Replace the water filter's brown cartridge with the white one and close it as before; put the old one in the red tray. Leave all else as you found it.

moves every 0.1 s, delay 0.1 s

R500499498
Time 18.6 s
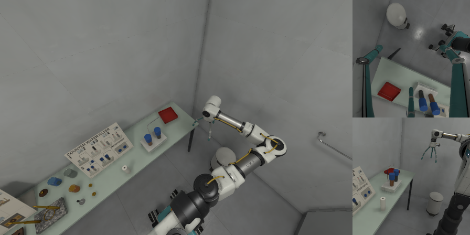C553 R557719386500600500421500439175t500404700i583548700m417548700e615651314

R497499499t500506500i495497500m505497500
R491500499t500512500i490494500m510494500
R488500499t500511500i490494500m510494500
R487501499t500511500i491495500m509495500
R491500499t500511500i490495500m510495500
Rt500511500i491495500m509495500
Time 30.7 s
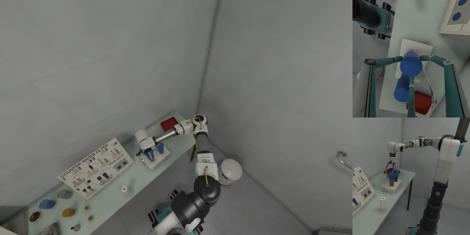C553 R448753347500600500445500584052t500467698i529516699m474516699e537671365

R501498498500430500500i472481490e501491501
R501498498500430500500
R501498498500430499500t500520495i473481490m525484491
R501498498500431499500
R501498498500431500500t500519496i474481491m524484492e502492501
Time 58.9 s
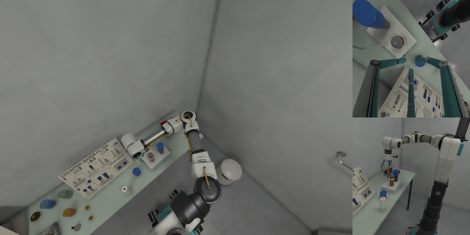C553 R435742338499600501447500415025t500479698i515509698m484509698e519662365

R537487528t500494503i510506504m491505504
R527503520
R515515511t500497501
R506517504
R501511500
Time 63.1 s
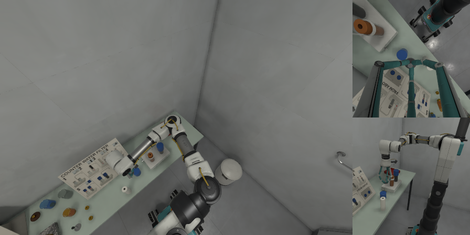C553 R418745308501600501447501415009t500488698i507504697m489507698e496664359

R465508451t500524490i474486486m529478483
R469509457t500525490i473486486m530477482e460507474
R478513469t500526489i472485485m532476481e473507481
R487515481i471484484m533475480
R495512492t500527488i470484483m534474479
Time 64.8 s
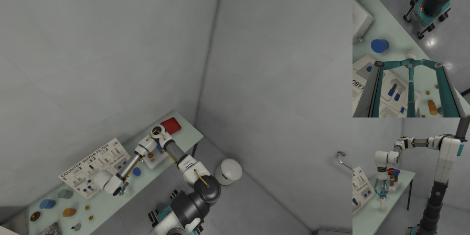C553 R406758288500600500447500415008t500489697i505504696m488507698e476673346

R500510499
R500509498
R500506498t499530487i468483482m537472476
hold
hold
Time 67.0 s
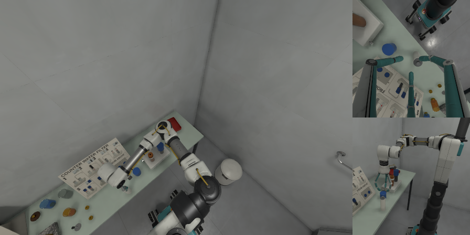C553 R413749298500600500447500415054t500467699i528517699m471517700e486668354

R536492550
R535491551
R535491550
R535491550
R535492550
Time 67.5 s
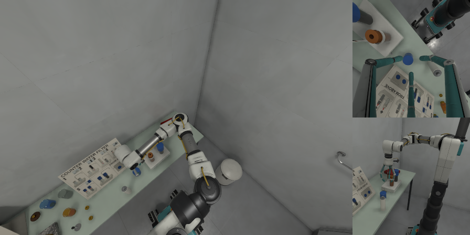C553 R429746321500600500447500415055t500466699i529517699m470517700e510664363

R535492550e555492507
R533493546e550492504
R529496541e541494501
R520504528
R511511516
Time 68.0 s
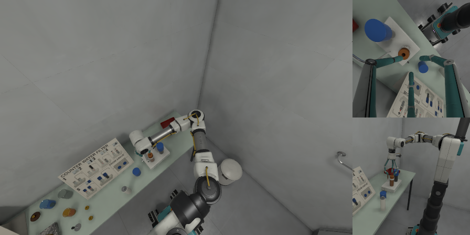C553 R444743343500600500447500415055t500466699i529517699m470517700e532661366

R505511506
hold
hold
hold
R501510500t500501500m502499500
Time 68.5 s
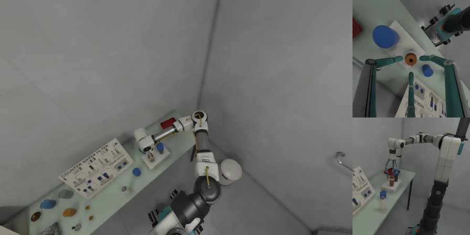C553 R447748347500600500447500415055t500466699i529517699m470517700e536663366

R501521501m501500500
R501527501
R500524500
R500516499
hold
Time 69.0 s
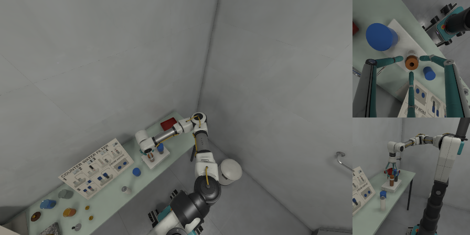C553 R447756348500600500447500415054t500467699i529517699m471517700e535668365

hold
Rt500503500i498499500m503498500
Rt500508500i493496500m505497500
Rt500505500i491495500
Rt500505500i496498500m505497500
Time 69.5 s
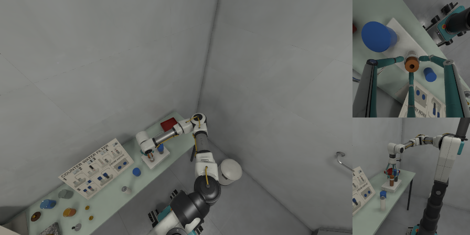C553 R447758348500600500447500415047t500471699i526515699m474515700e536669365

Rt500504500i497498500m504497500
Rt500509497i490494497m512493496
Rt500520493i474485490m526485489
Rt500516494i477487491m522487491
Rt500519494i473485490m526485490
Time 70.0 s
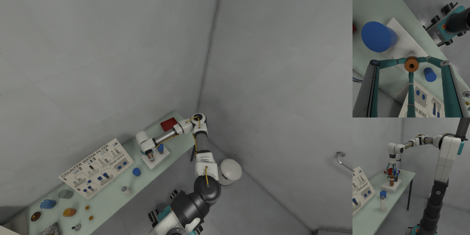C553 R448758348500600500447500415033t500478698i521512699m480512699e536669365

Rt500521493i470483488m529483488
Rt500523492i467482486m532481486
Rt500524492
hold
Ri466481485m533481485
R500497499
R500487498
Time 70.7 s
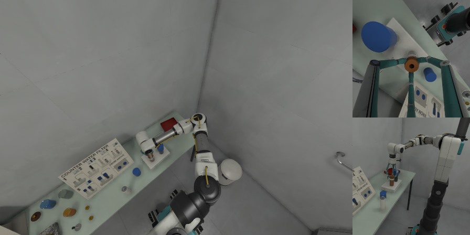C553 R448758348500600500447500415032t500479698i520512698m480512699e536669365

R500474498
R500458498
R500448499
R500442499
R501441500
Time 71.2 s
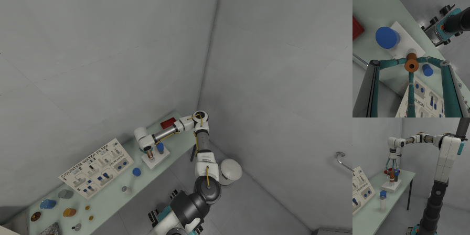C553 R448743348500600501447500415032t500479698i520512698m480512699e537663366

R507443504
R516447509
R531460517
R543473524
R550486530
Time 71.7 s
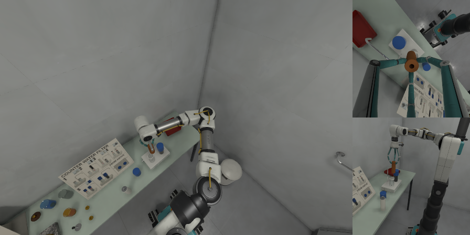C553 R455721353500600501447500415032t500479698i520512698m480512699e544653365

R552492534
R548498538
R543502543
R535506549
R528509554
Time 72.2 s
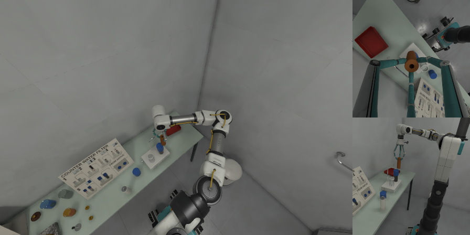C553 R476719370500600500447500415032t500479698i520512698m480512699e565654359

R520513557
R513515558e500504501
R507517558e491504505
R503517559e484505507
R502518559e479506508
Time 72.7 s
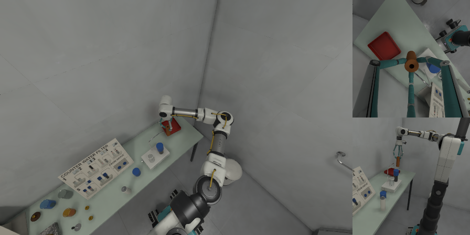C553 R484726396500600499447499415032t500479698i520512698m480512699e568656358

R501518559e473506510
R501519559e471506509
R501520558
R500526555
R500534549
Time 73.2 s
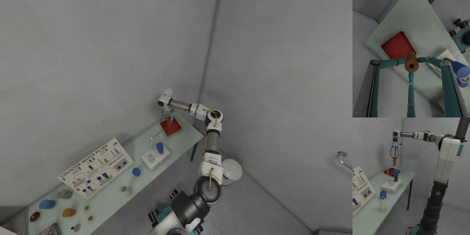C553 R485734423500600499447499415032t500479698i520512698m480512699e556657362

R500542538
R500547526
R500542514
R500531505
R500517500
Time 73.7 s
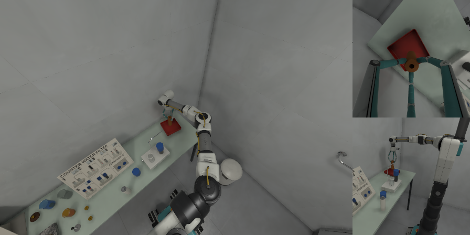C553 R485753438500600499447500415032t500479698i520512698m480512699e541665364

Rt500523492i466481484m533482485
R500500498
hold
Rt500524492i464480483m535481484
R500500498t500525492m536481484
R500508498e492503501
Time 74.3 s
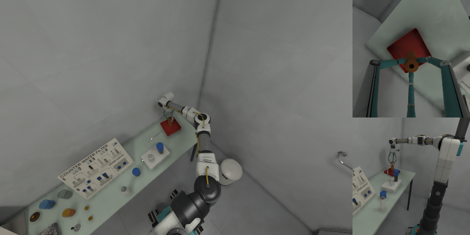C553 R485756438500600500447500415032t500479698i520512698m480512699e540668364

R500518498
R499524498
R499524498t500523492i465480484m534481485
R500520498
R500514498
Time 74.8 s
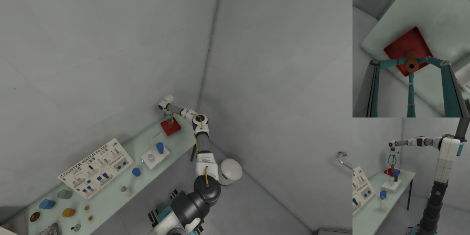C553 R485765438500600500447500415032t500479698i520512698m480512699e538671364

R500508498
hold
R500500497t500524492i464480483m535481484
hold
hold
Rt500519494i472485488m527485489
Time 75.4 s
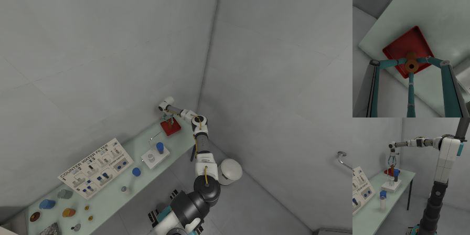C553 R485768438500600500447501415032t500479698i520511698m480512699e537673364

Rt500506498i490495497m510495497
Rt500499500i501500500m499500500
Rt500499500i501500500m499501500
Rt500499500i501501500m499501500
Rt500498500i501501500m499501500
Rt500494500i505503500m495503500
Rt500491501i507504501m493504500
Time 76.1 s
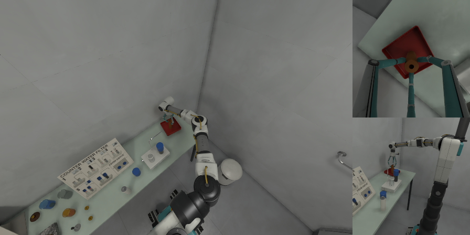C553 R485769438500600500447500415039t500475698i523513698m477513699e537673364

hold
hold
R500496498
R500486498
R499473497
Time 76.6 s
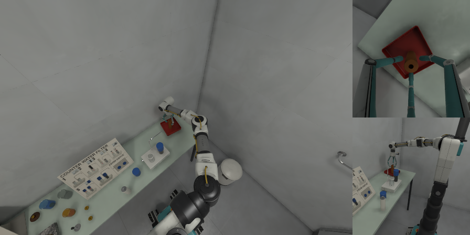C553 R485768438500600500447500415054t500467699i529517699m470517699e537673364

R495460493
R489454486t500499500e507479502
R477458474
R467468463
R459477456
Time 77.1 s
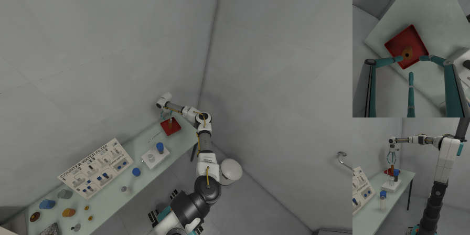C553 R480752433500600501447501415055t500466699i529517699m470517699e542666364

R457481454
R456482453e491493501
R456482452e486492502
R456482452e482493502
R456482453e481494501
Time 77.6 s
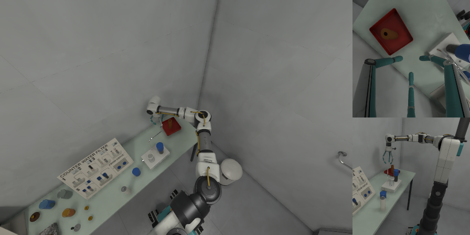C553 R460743412500600501447501415055t500466699i529517699m470517699e540662365

R456483453e477495501
R456483453e476495500
R457483452e473495500
R457484451e472495499
R460486448e473497498
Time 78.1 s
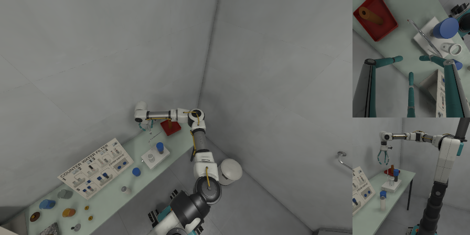C553 R440736392500600501447501415055t500466699i529517699m470517699e530659365

R462489446e473497498
R466494443e474498497
R469498442
R473500440
R477504438
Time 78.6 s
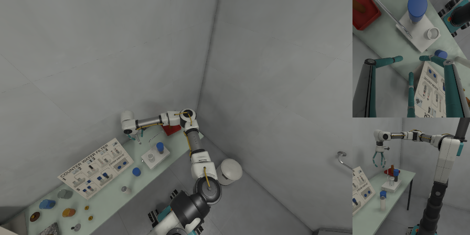C553 R424733368500600501447501415055t500466699i529517699m470517699e517657364

R481508437
R484510437e479506495
R486513436e478507494
R488513436e477508493
R488513436e473509491
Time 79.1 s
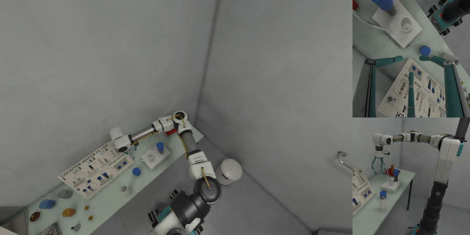C553 R416738340500600501447501415055t500466699i529517699m470517699e506660362

R488514437e470509489
R487514436
R487514436
R487513436
R488514437
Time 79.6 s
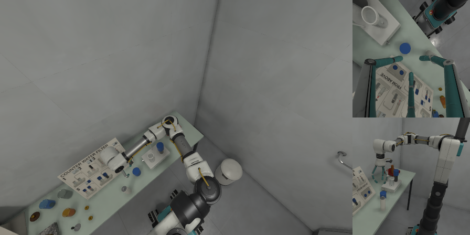C553 R411744312500600501447501415055t500466699i529517699m470517699e492663357

R489514440
R490516445
R493517461
R495518477
R498513490t500500501
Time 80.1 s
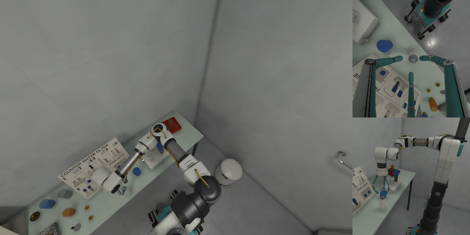C553 R407752290501600501447501415055t500466699i529517699m470517699e477670348

R500507496
hold
hold
hold
hold
R499508499t500501500
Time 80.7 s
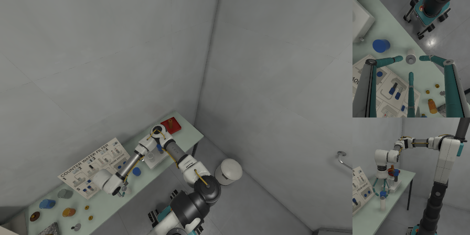C553 R406755288500600500447500415055t500466700i529517699m470517699e476672347

R499517499m501500501
R500526499
R500529500
R500527499e501513497
R499521499e501509498
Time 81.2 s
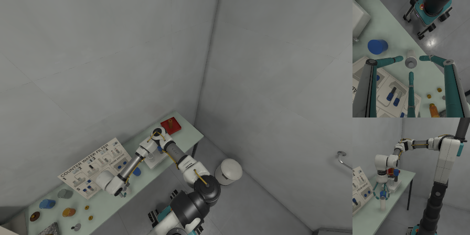C553 R406764289500600500447501415054t500467700i529517699m471517700e476677346

R499513499
hold
hold
Rt500504500i498499500m503498500
Rt500506500i493496500m505497500
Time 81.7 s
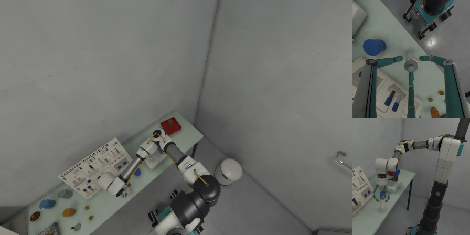C553 R406769289500600500447500415053t500467700i529517699m471517700e476679345

Rt500506500i491495500m505497500
Rt500506500i496498500m505497500
Rt500502499m502498499
Rt500511497i488493496m514492496
Rt500520494i476486491m524486491
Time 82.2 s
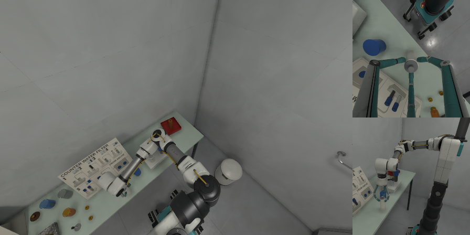C553 R406769289500600500447500415037t500475699i522513699m478513699e476679345

Ri476486491m524486491
Rt500520493i474485490m526485490
Rt500518494i476485491m524486491
Rt500517495i478486492m523486491
hold
